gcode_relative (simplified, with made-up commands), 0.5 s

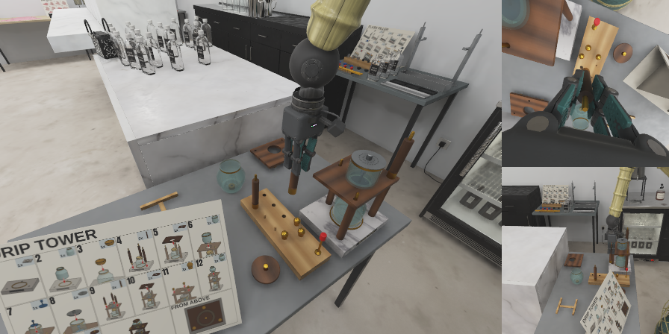R 604 -362 1029, 1 -1 -100, 44 90 0, 18. Camera 480 78 1382, 39 -67 -64, -87 -50 0

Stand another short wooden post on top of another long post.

G91 G1 X-92.9 Y-20.7 Z70.4 A-0.1 B0.1 C-0.5 S0.0
